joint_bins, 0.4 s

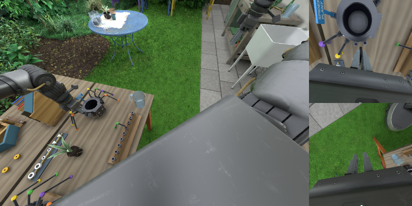R joints -15 129 -17 77 -55 48 -119, 395 -704 427, 12 7 -99, -54 84 0, 16. L joints 92 18 -115 73 -67 9 -90, 606 205 152, 0 -1 -100, -83 -55 0, 7. Torso joints 836. Base. Camera 110 -36 718, 46 -28 -84, -51 -86 0

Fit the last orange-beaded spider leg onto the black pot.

128 128 128 128 128 128 128 37 125 125 128 112 127 131 136 0 128 128 128 128
